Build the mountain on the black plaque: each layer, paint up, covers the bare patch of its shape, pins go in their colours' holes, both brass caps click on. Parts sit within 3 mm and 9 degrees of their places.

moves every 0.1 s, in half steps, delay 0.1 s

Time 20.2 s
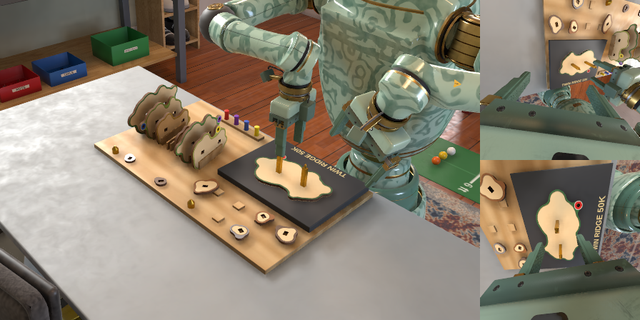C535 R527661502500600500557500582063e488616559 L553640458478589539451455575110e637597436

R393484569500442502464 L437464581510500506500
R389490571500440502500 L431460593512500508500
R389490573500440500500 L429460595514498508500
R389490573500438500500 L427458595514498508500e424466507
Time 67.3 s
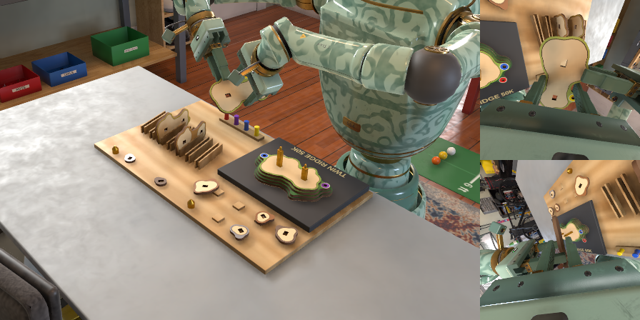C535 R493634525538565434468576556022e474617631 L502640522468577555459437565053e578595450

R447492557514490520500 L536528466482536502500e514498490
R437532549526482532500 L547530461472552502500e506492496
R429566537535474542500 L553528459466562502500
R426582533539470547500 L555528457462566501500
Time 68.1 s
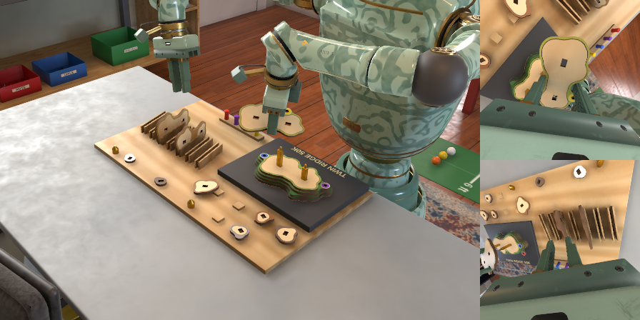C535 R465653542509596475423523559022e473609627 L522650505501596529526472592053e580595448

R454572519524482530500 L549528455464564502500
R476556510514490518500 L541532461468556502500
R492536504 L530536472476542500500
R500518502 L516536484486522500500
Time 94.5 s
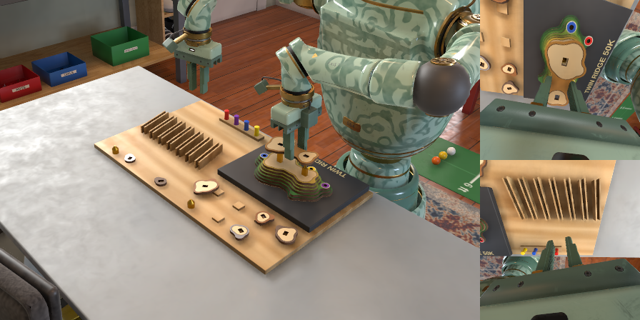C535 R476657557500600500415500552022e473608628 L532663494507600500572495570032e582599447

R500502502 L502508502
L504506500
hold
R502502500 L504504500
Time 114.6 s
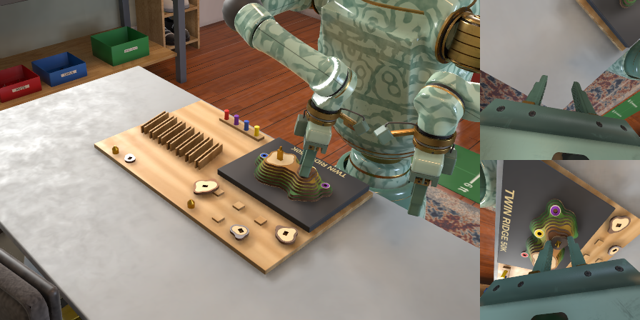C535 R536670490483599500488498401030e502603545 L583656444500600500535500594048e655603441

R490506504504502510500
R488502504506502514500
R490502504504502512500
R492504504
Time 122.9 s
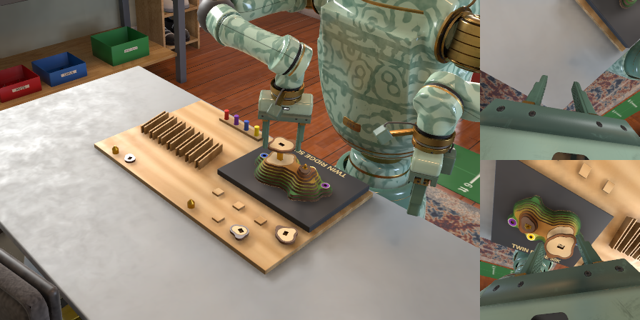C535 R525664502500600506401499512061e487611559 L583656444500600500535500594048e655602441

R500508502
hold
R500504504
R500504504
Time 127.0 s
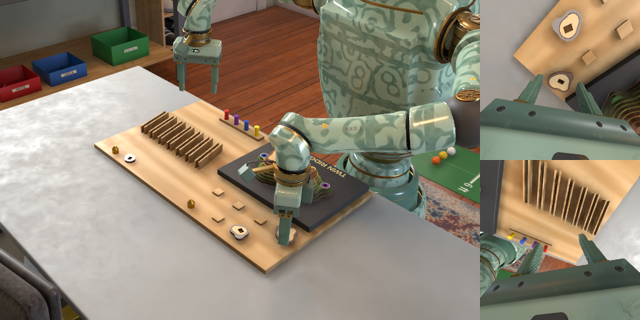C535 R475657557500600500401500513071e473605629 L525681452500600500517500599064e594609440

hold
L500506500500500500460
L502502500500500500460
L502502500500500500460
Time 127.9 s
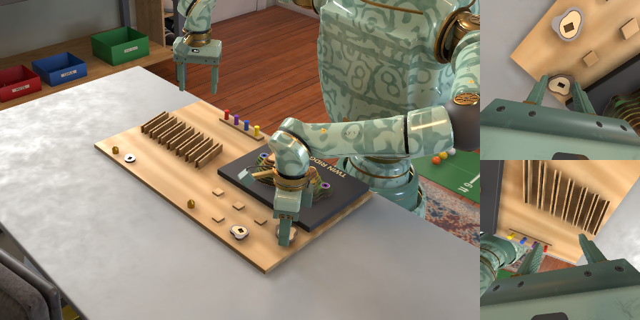C535 R475657557500600500401500513071e473605629 L525682452500600500516500599047e594610440

L501438578498446502500
L499436600498432502500
L501440610498424502500
L500444614496422502500e449410541
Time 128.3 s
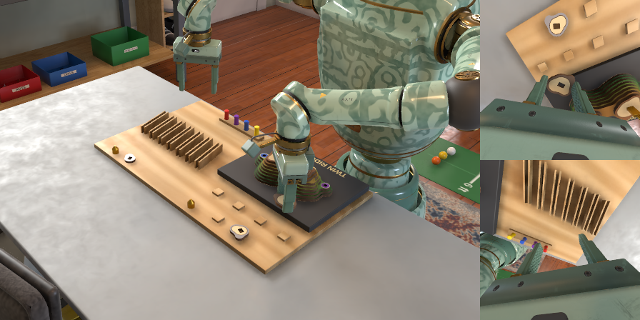C535 R475657557500600500401500513071e473605629 L525670466498600497481503598047e591600442

L502448616496420502500
L502466614498422502500
L503486604498428502500
L501504576498446502500
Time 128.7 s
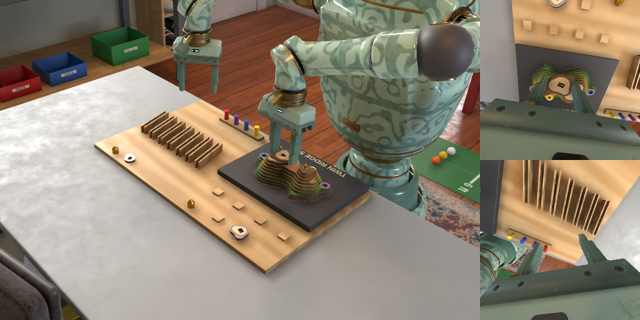C535 R475657557500600500401500513071e473605629 L525660490499600493431504572047e579583452

L499512546500468502500
L500510520500486502500
hold
L502502500500498500500
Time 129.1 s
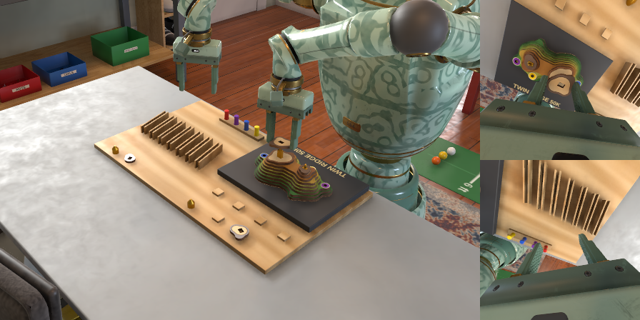C535 R475657557500600500401500513071e473605629 L525661501500600491414504551047e572579460

hold
hold
L500510502
L498520502500500502500
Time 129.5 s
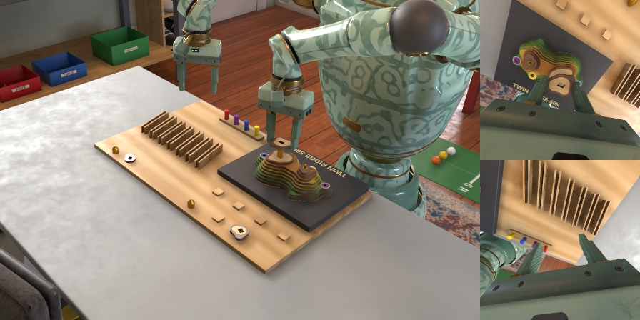C535 R475657557500600500401500513071e473605629 L525661501500600491413504550047e572579460

L498520500
L500514500
L502508500
L502506498
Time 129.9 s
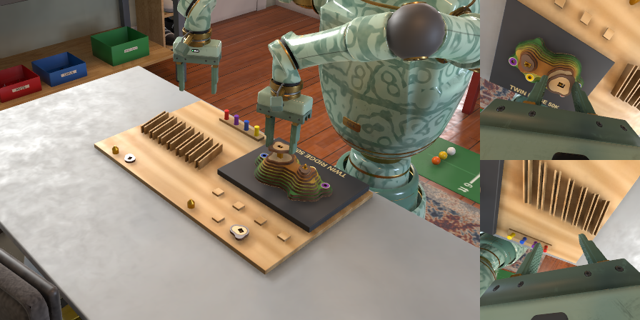C535 R475657557500600500401500513071e473605629 L524664501499600491413503550047e571581460

hold
L502504496
L502506494
hold
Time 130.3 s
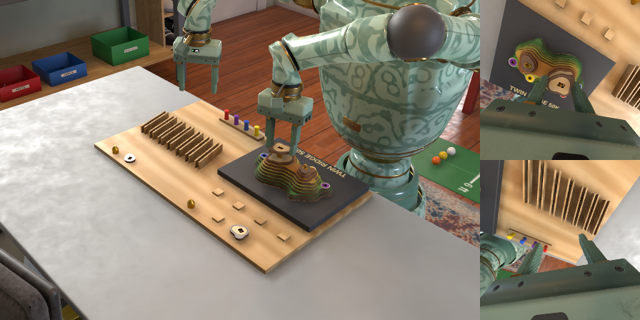C535 R475657557500600500401500513071e473605629 L525664501499600491413503550047e571581460

L500504500
L500506502
hold
hold
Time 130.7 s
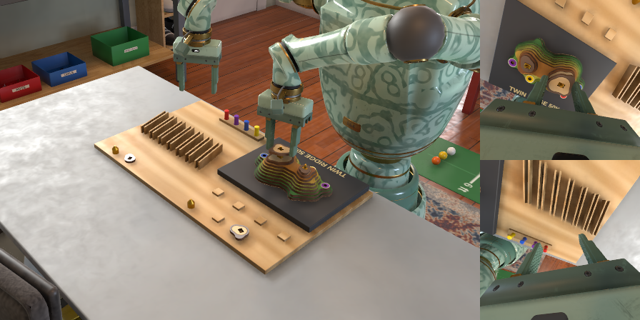C535 R475657557500600500401500513071e473605629 L524665501499600491413503550047e571581460

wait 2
L500508500508500500500
L500516500514500500500
L500520500
L500518500504500500510
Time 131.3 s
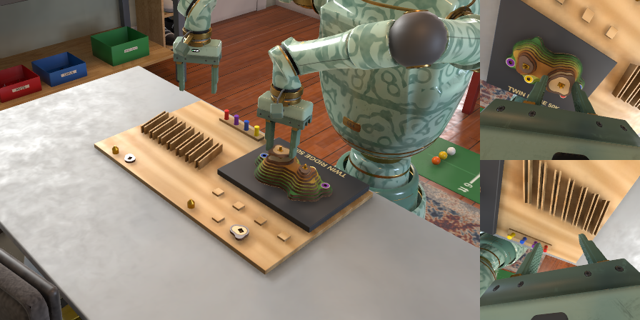C535 R475657557500600500401500513071e473605629 L524667501499600497413500550047e572585457

hold
L502506500
hold
L500498502
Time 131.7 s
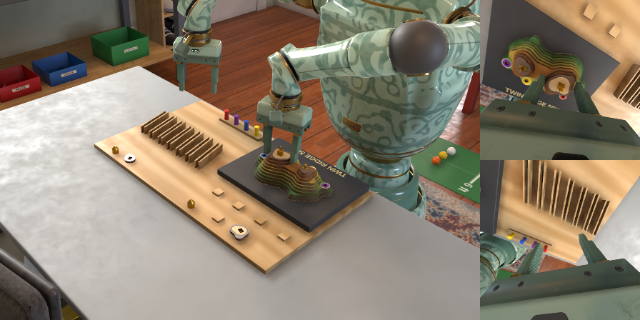C535 R475657557500600500401500513071e473605629 L524669501499600498413500550057e572586456

L498480500
L496462492500494500493
L486454464500476500500
L471460434500458500500
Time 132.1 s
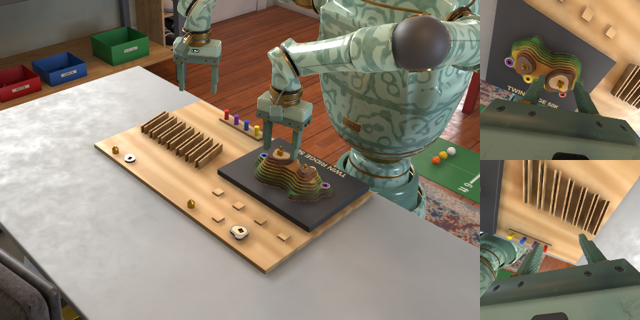C535 R475657557500600500401500513071e473605629 L524665500499600498413500549050e573583456

L459490407500442500500
L451520393500432500500
L448540385498426500500
L448548385498426500500
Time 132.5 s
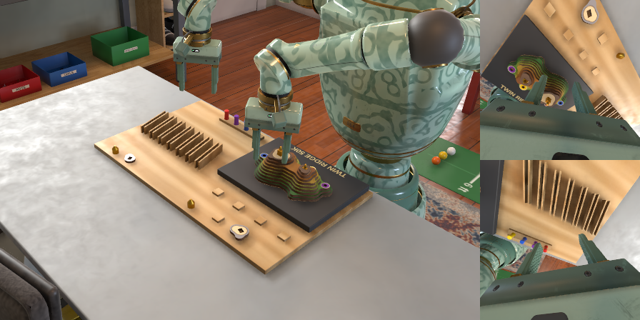C535 R475657557500600500401500513071e473605629 L516661483500600499401500512050e577582454

L450550387498428500500
L453550395500434502500
L465542422498450502500
L481532454498470502500
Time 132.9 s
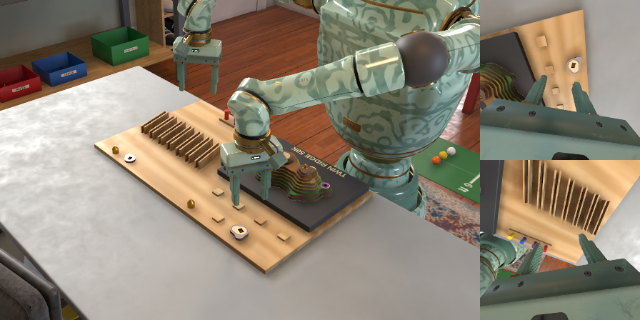C535 R475657557500600500401499513071e473605629 L506670459501600499408500461050e572591455

L490518480498486502500
hold
hold
hold
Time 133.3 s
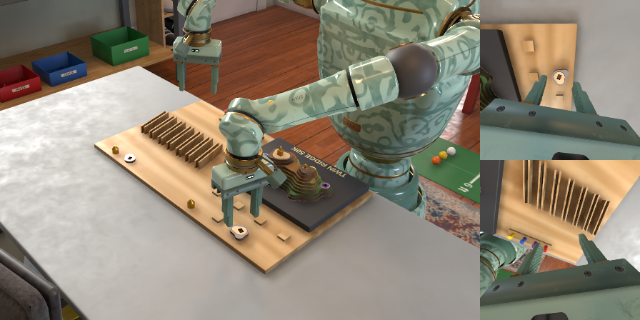C535 R475657557500600500401500513071e473605629 L503674453500600499414499448050e570596456

L502510500
L502520500
L500532502
L500540502
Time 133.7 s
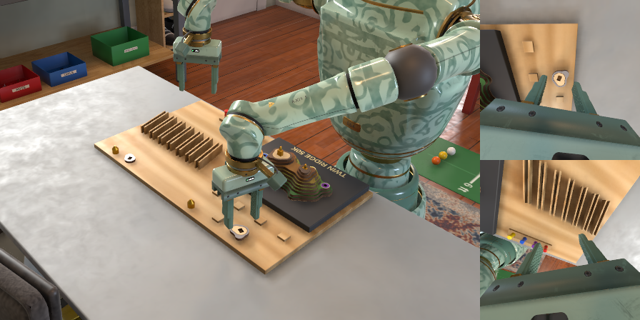C535 R475657557500600500401500513071e473605629 L503677453500600498414499449050e570598456

L500536500
L500526500
L500514502502500500500
L502506500500500500460
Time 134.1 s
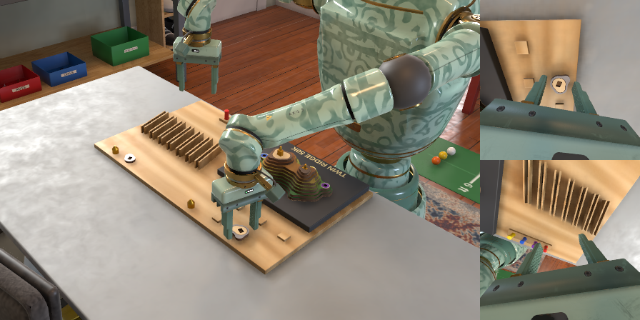C535 R475657557500600500401500513071e473605629 L503683453500600498414499449050e569601456

L500500500500500500460
L500500500500500500460
L500502500500500500490
L502500502500502500490
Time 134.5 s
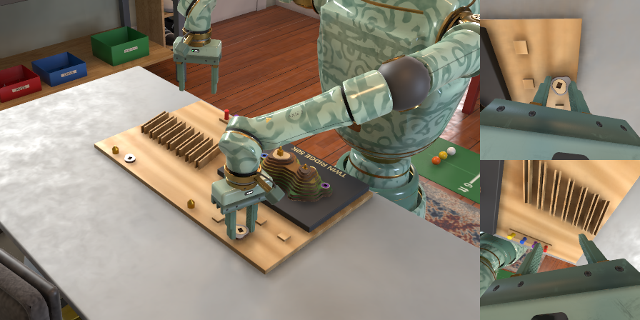C535 R475657557500600500401500513071e473605629 L503683453500600499414500449034e569602456

L504484506500508500490
L506468510500518500500
L512462526500542502500
L519464542500568502500
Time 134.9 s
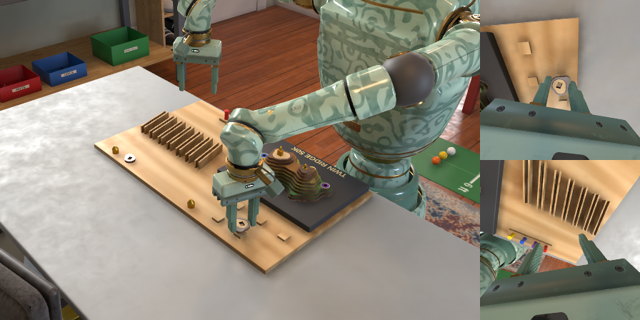C535 R475657557500600500401500513071e473605629 L504678456500600499407499463034e571598455

L523466550500584500500e526466484
L525470554498590500500e520470488
L525472556498592500500e520476488
L525470556500592500500e520482488
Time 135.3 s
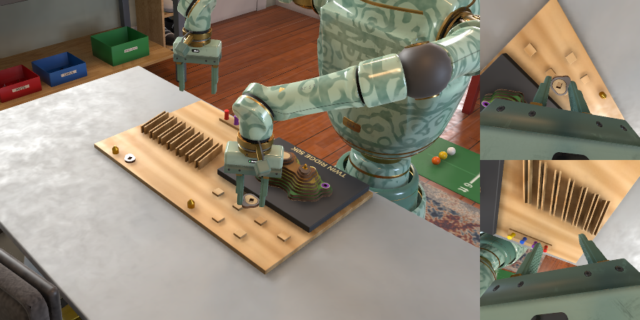C535 R475657557500600500401500513071e473605629 L509671467498600498403498526034e576593452

L525472556500592500500
L525472556498592502500
L525474556498592502500
L525472554496592500500
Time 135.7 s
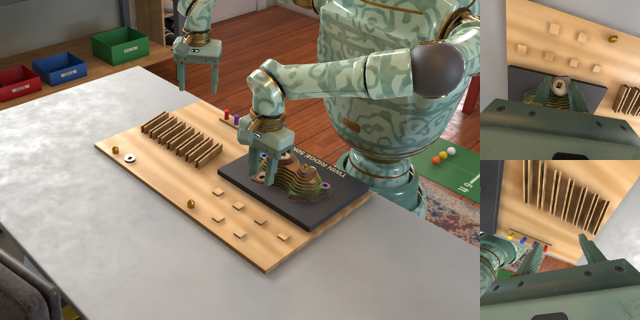C535 R475657557500600500401500513071e473605629 L513666477496600498434499575034e578592450

L525472556496592500500
L525474558496592500500
L525480556496590502500
L525488556496590502500
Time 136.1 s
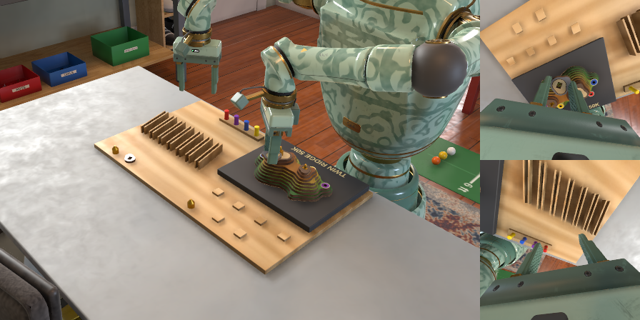C535 R475657557500600500401500513071e473605629 L519659490494600498504502600034e579592449

L525498554496590500500
L523506552496584500500
L517512540498562500500
L510516524498540502500
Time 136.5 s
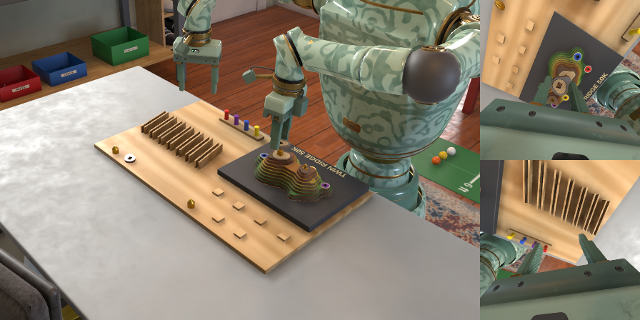C535 R475657557500600500401500513071e473605629 L523659500493600499555505584034e578595450

L506512512
L502506504500506500500
hold
hold
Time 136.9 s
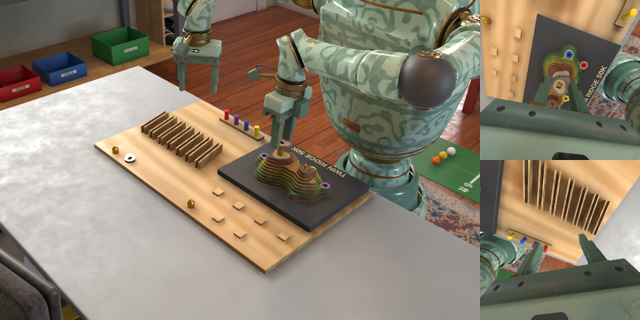C535 R475657557500600500401500513071e473605629 L524661502493600499565505576034e577597450

L502510502
L504520502500500500500
L502520500500502500500
L500514500
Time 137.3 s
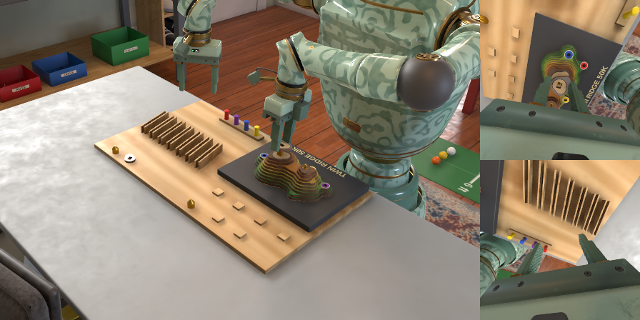C535 R475657557500600500401500513071e473605629 L524663502493600499565505576034e576598450

L500508500
L500506502
L498504502
L498504500
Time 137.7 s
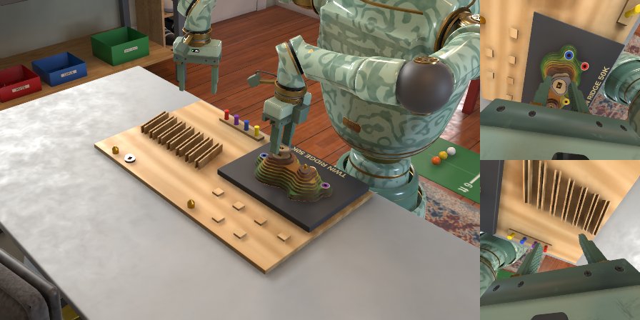C535 R475657557500600500401500513071e473605629 L524665502493600499566505575034e576600450

L498504500
L498504502
L500506502
hold
L502506500
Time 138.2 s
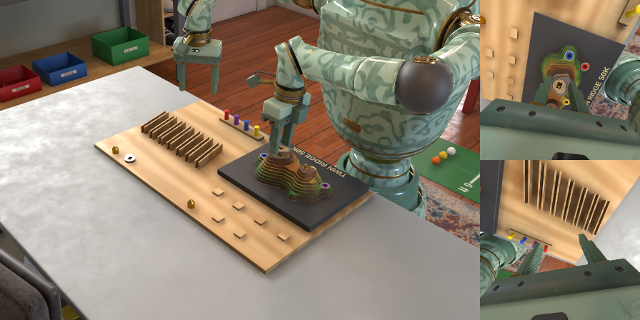C535 R476657557500600500401500513071e473605629 L524665502493600499566505575034e576600451

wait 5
L502502502
hold
hold
R490508490500512500500 L502510502500500494500
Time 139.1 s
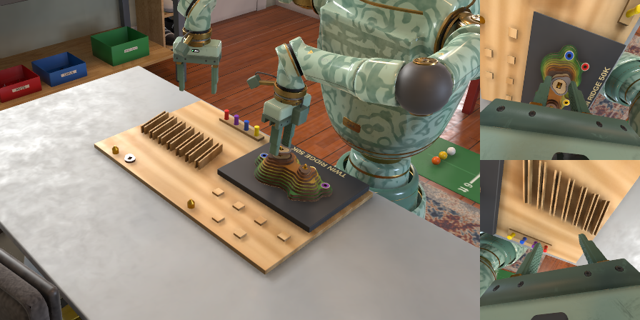C535 R475657557500600500401500513071e473605629 L524665502493600499566505575034e576600450

R474514476500528500475 L502516502502500488510
R451526455500550500500 L502516502
R433534437500570500500 L502506500
R423540427500580502500 L502484496
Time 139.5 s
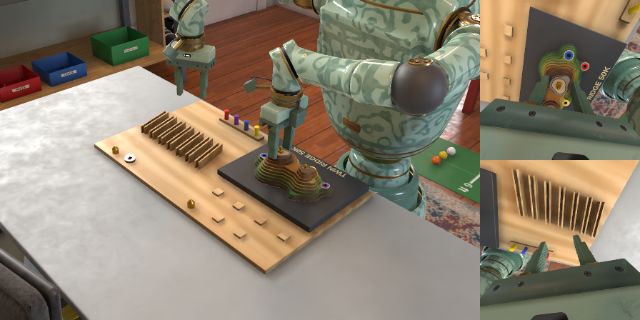C535 R470660552500600500405500532046e472607624 L524667502498600500566501575044e574601451

R421540425500582502500 L508466490
R419540425498584502500 L530460472
R421540425498584502500 L555462447
R423542427500582502500 L575474425500500498500
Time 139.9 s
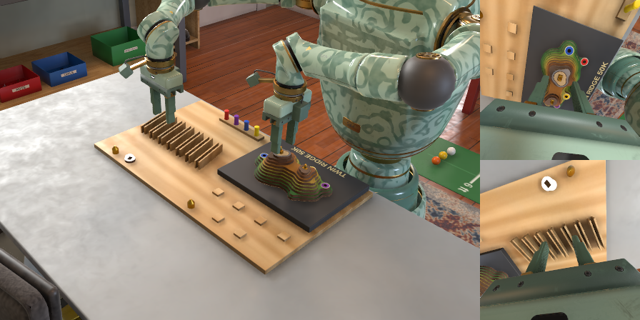C535 R453668537501600501439500579046e470613606 L527661500498600500566501575044e578597449

R427542433500576504500 L587488413
R447534449500556504500 L593498411
R468526470500534504500 L595500409
R484514488498516502500 L595498409498500498500
